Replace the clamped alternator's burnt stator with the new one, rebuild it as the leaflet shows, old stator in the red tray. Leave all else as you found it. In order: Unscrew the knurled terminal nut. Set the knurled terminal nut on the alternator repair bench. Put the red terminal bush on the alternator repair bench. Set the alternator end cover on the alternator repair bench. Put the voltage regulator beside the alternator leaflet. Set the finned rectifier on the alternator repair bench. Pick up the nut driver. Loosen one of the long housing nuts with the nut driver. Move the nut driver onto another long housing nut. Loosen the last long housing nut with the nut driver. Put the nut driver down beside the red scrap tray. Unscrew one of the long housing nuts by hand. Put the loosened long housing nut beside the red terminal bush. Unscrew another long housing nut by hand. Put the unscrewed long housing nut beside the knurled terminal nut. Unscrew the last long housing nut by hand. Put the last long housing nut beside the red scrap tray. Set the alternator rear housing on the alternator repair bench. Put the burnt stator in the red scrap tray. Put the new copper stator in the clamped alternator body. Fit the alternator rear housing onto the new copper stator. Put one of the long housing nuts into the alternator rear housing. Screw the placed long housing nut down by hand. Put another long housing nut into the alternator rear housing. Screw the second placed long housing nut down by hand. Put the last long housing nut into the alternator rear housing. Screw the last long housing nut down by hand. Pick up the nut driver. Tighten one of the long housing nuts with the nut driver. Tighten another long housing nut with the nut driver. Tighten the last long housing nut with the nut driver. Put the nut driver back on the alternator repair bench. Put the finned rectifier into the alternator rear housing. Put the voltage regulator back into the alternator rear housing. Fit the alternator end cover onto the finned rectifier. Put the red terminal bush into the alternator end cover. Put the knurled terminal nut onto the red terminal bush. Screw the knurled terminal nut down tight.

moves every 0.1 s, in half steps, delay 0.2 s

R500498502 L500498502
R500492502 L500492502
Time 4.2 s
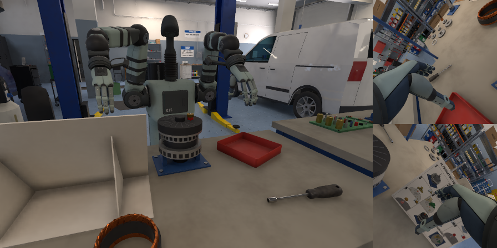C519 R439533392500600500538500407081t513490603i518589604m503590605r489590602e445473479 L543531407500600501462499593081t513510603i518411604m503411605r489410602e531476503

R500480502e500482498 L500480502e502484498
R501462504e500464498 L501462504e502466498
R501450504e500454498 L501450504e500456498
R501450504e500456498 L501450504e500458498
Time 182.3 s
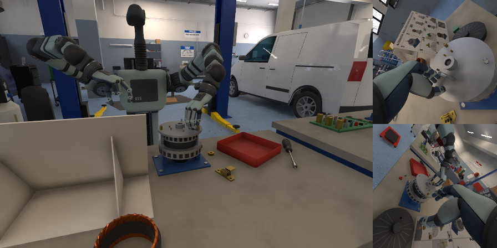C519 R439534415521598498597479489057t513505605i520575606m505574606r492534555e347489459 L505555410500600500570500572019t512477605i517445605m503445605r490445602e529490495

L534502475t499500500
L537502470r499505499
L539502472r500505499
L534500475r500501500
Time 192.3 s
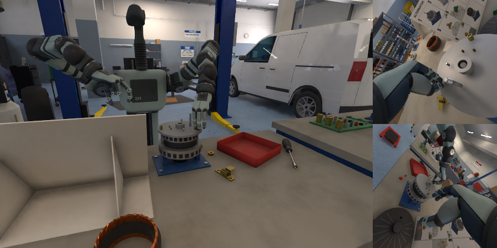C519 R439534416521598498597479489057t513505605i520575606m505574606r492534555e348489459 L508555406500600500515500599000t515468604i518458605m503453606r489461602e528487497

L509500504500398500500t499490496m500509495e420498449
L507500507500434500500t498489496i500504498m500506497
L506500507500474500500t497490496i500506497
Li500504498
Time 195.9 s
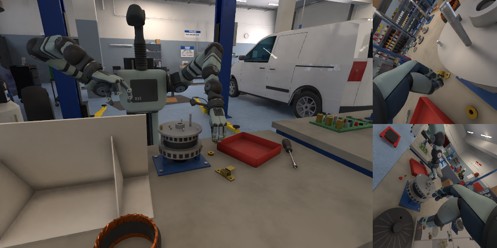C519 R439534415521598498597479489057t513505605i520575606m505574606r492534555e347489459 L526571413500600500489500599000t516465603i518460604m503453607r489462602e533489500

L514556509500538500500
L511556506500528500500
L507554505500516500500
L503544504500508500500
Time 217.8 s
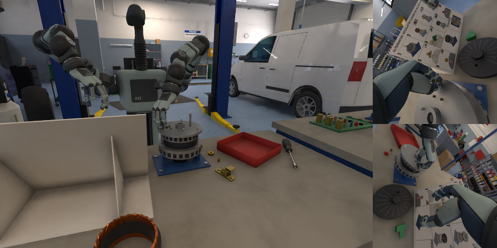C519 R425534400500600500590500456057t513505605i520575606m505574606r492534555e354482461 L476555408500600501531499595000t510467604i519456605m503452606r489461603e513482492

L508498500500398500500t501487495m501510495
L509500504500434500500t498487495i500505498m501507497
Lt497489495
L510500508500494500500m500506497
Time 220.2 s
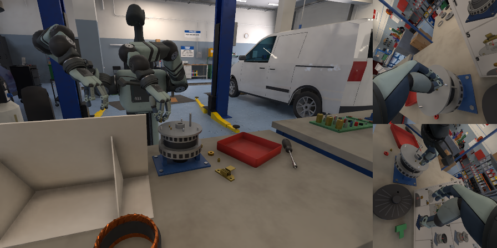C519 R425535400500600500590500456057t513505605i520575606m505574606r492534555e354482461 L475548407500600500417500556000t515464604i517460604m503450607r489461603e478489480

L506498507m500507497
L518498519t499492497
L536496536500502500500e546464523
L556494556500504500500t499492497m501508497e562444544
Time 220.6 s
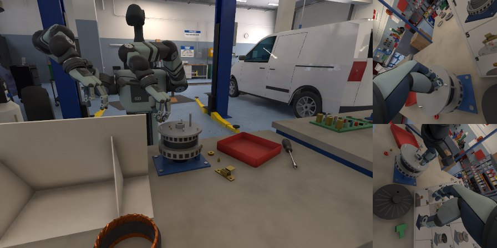C519 R425535400500600500590500456057t513505605i520575606m505574606r492534555e354482461 L475548407500600500417500556000t515464604i517459604m503450607r489461603e478489480

L571490569500504500500e568434562
L579490576500504500500t499493498m501507497e565438568
L579494578500504500500t499492496i500504498e569452568
L579504578502506502500t499493497i500503499
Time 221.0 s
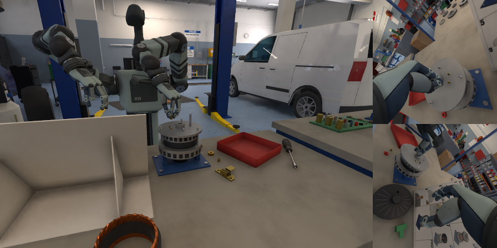C519 R425535400500600500590500456057t513505605i520575606m505574606r492534555e354482461 L486547417500600500418500558000t515463604i517459604m502450607r489461603e490478489

L578512574t499492497
L576528570500506500500t499491496i500504498m501507496
L569546566500506500500t499489496i500505498m501508496
L559566557500506500500t499489495
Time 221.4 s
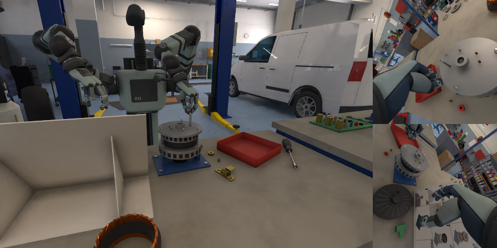C519 R425534400500600500590500456057t513505605i520575606m505574606r492534555e354482461 L502547432500600500420500561000t515463604i517459605m502451607r489461603e506470502

L548580547t499491497i499505498
L539592539502504500500t498495498i499503498m501506497
L533596532502504500500t498497499i499502499e544546475
L530598528500504500500t498495498i500502499e543552469
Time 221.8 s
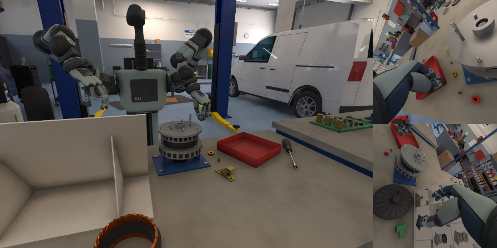C519 R425534400500600500590500456057t513505605i520575606m505574606r492534555e354482461 L515560444500600500423500564000t515463603i518458605m502451607r489461603e520473508

L528594527500504500500t498493497i500502499
L519580521t498492497i500503499m501507497
L511564512
L503546505498502498500
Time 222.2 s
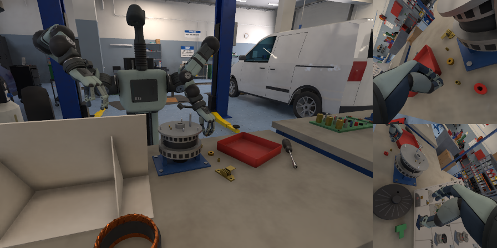C519 R425534400500600500590500456057t513505605i520575606m505574606r492534555e354482461 L522581450500600501425499566000t515464604i518459604m503451607r489461603e529483502

L500530502t499494498i499502499m501505498
Lt500498499i500501499m500502499
L500506502t499500500i500499500m500499500
Lt499501500r500499500
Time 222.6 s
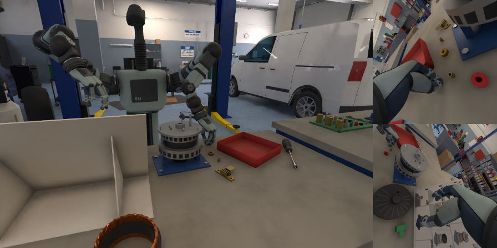C519 R425534400500600500590500456057t513505605i520575606m505574606r492534555e354482461 L523591451500600500426500567000t515464604i518459604m503451606r489461603e530489497

Li500498501m500498501r500498500
Lt499501500i500498501
Lt499502499i500496500m500495501r500496500
Lt498507500i500489500m500491501r500492500
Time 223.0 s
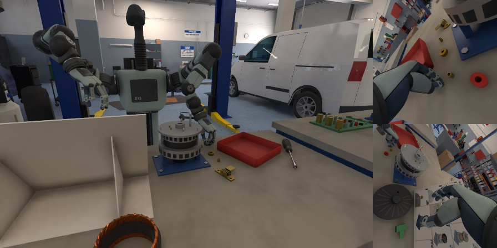C519 R425534400500600500590500456057t513505605i520575606m505574606r492534555e354482461 L523592451501600500426501567000t516466604i518459604m503451606r489460603e530490496

Lt497512499i500484499m500487500r500486500
Lt497514500i500489500m500488500
Lt497512500i500495501m500490500r500492500
Lt498509500i500500501
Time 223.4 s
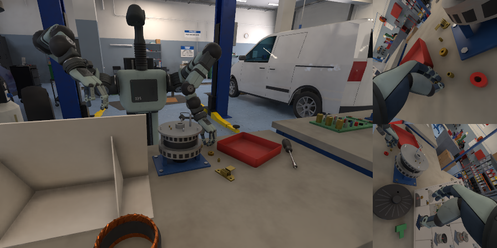C519 R425535400500600500590500456057t513505605i520575606m505574606r492534555e354482461 L523592451500600500426501567011t514471604i518448604m503446605r489452602e530490496

Lt499501501i500500501m500502501
Lt501497501
Lt501495501
Lt501498500i500501500m501500500
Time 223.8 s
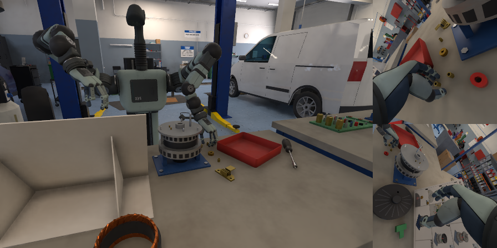C519 R425534400500600500590500456057t513505605i520575606m505574606r492534555e354482461 L523592451500600499426501567029t512482604i518444605m503437605r489444602e530490496

Lt501493499i500504499m500501499
Lt502487497i500507498m500503499
Lt502484496i500507498m500504499
hold
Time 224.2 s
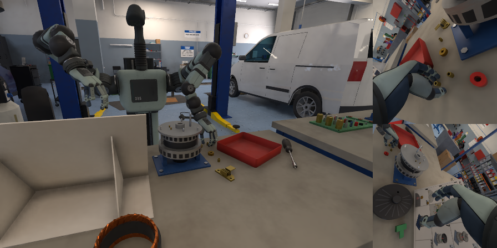C519 R425534400500600500590500456057t513505605i520575606m505574606r492534555e354482461 L523592451500600500426500567026t512481605i518444605m504440605r489444602e530490497

Lt499507502i500494501m500501501
Li500493502
Lm500500502
R505500503500502500500i500499500m500498500 L498498502t500506501i500497501
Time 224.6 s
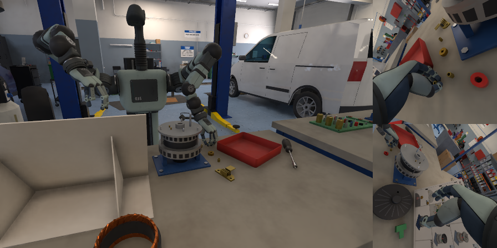C519 R425535400500600500590500456057t513505605i520575606m505574606r492534555e354482461 L523592451500600500426500567008t514468602i518450604m504444604r489444602e530490496

R526502507500506500500t500504500i500496500m500495500 L498480502i500498501
R551506512500510500500 L500458502i500499500
R577508519500516500500i500496500 L510434500500510502500
R597510523500522498500t500509500i500496500m500495499 L520420498500520500500t500499500m500500499e540472584
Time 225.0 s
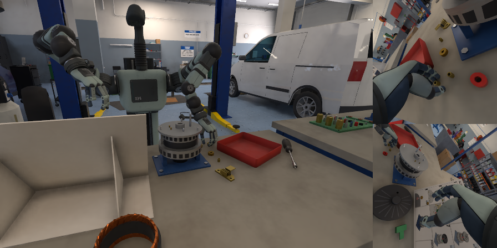C519 R427535400500600500589500454055t513505605i520573606m505572606r492534555e355482461 L523590451500600500426500567021t513478604i518444606m503444606r489444602e530489497

R610512526500524498500t500499500i500499500m500500499 L530416496500530500500t500499500
R613512526500524500500t500499500m500501500 L533418493500534500500
R613512524500524500500e601492485 L535420493500536500500
R609514525500524500500 L533420491500536500500
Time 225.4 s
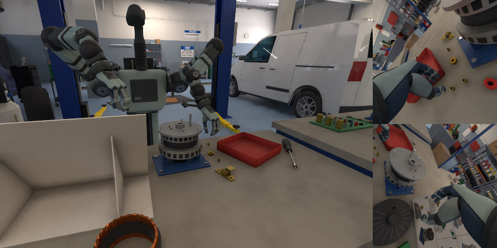C519 R445537404500600500581500442044t513512605i520569606m505567605r492534555e368478458 L527575450500600500435500576021t513478604i518444605m504444605r489444602e536483513

R607514525500524498500 L533422491500536500500
R607514525500524498500 L533422493500536498500
R605512525500524498500 L531420494500538498500e519518543
R597512523500522500500 L531420492500536500500e520524527
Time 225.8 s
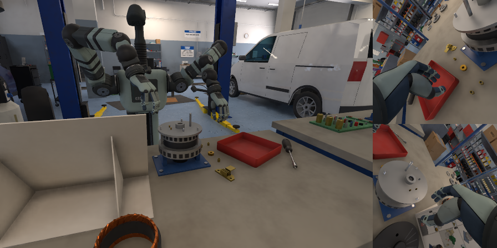C519 R469540408500600501570501428048t513509605i520569606m505570605r492534555e390477456 L534559448500600500457500590021t513477604i518443605m504444605r489444602e544484531

R575510517500518500500 L531426492500534500500e518524510
R549508512500512500500 L527434492500530498500e514520499
R522502506498506498500 L517446494500524498500e509514492
R505500503 L510462498500518500500
